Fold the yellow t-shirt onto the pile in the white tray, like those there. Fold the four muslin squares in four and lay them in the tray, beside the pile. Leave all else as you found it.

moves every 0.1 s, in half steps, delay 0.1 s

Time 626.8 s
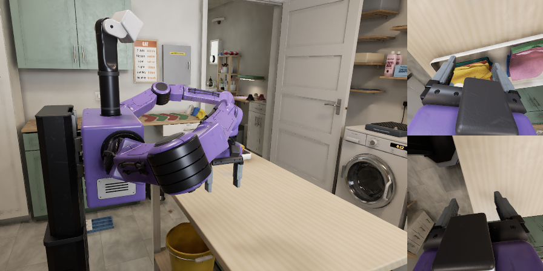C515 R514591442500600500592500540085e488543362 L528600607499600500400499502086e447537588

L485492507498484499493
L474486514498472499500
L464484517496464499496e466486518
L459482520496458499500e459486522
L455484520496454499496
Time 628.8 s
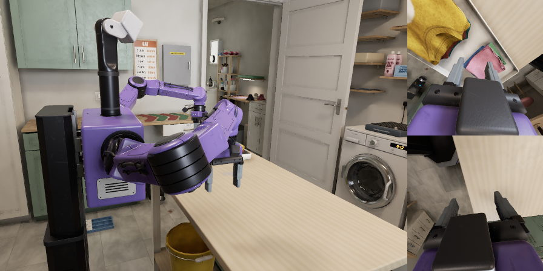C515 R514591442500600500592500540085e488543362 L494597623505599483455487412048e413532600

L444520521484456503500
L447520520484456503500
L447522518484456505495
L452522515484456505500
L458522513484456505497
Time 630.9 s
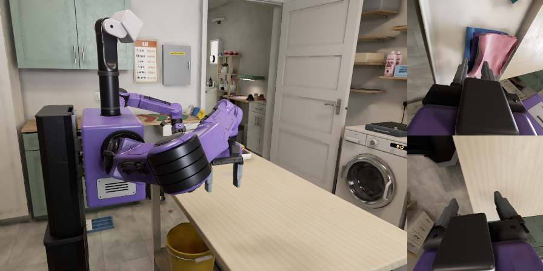C515 R514591442500600500592500540085e488543362 L468617629517591461536458417034e392545605

L505522487
L506532481
L506534481
L505526487
hold
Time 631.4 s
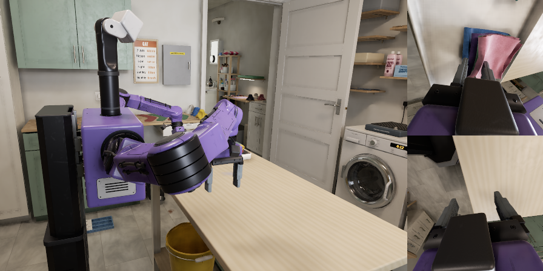C515 R514591442500600499592500540085e488543362 L470623626517591461536458417034e392546605

hold
hold
hold
L502500501498498499494
L502500501498498499488
L503498499
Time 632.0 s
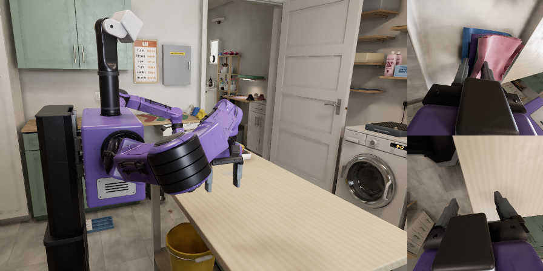C515 R514591442500600500592500540085e488543362 L470623625517591461536458417028e392547605

L502498494500500500494e496506501
L503496492
L503496492
L503496492
L503496492500500500492
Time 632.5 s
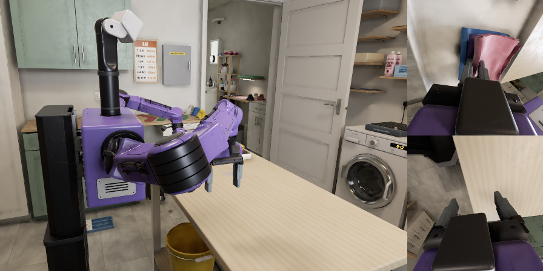C515 R514591442500600500592500540085e488543362 L470623625517590461536457417016e392547605

L503496492500500500492
L502498494500500500495
L502498494
L504498495
L504496495
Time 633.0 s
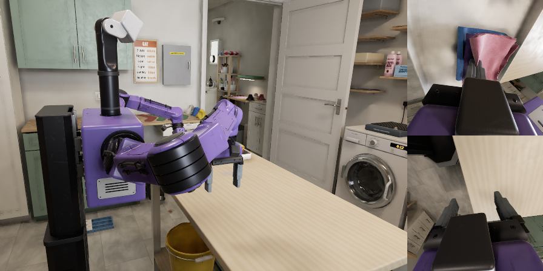C515 R514591442500600500592500540085e488543362 L471622623517590461536457417004e392547605

hold
hold
hold
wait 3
L501490498506500502500
L501480496511500506500
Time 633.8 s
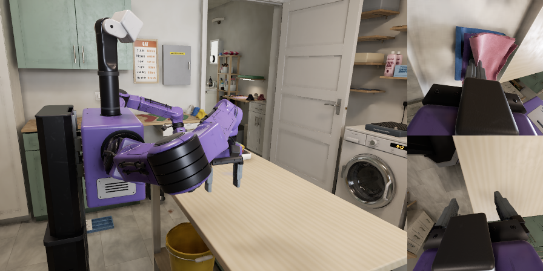C515 R514591442500600499592500540085e488543362 L471622623517590461536457417004e392547605

L503464492518500508500
L502454488523500512500
L506446483528500512500
L506444481530500512500e517420470
L510446476530500512500e526406460
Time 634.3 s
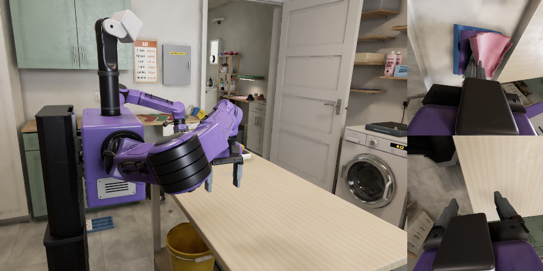C515 R514591442500600499592500540085e488543362 L472615621512595472538470413004e392538603

L512448472527500514500e536402451
L513450468527500514500e541406448
L514454465525500513500e540418446
L515458463526500511500
L516460459526500511500
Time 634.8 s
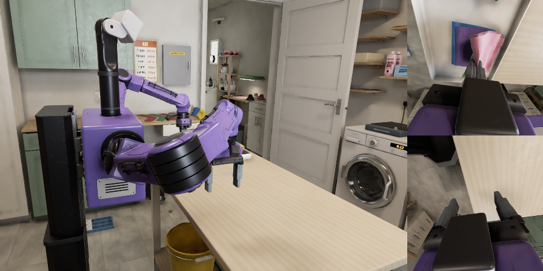C515 R514591442500600499592500540085e488543362 L474604615503600493540493409004e400517592

L519464458526502511500
L520466454524502510500
L519474456520500509500
L517478462518500508500
L513484468514500507500
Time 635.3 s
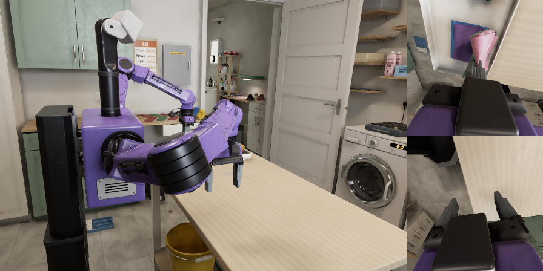C515 R514591441500600499592500540085e488543362 L478597606496599510540511409004e407507581

L510488476511500506500
hold
L503496492
hold
hold
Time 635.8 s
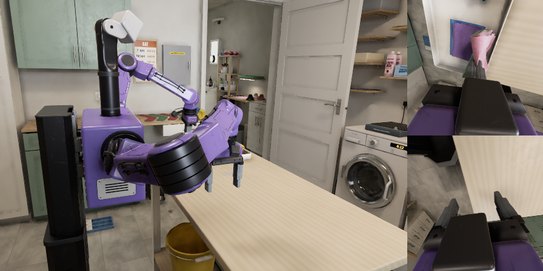C515 R514591441500600499592500540085e488543362 L480596602493599516539517410004e410505578

hold
hold
L505496491502500501500e503498499
L509492480504500501500e507494492
L516488465508500503500
L521484452508500503500
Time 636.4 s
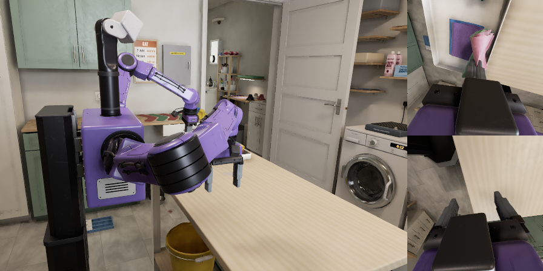C515 R514591442500600499592500540085e488543362 L481595600492598517539519410004e411504577

L524484443509500503500
L528486438508500503500
L528490438506500502500
L528494438504500501500e529488470
L528496438
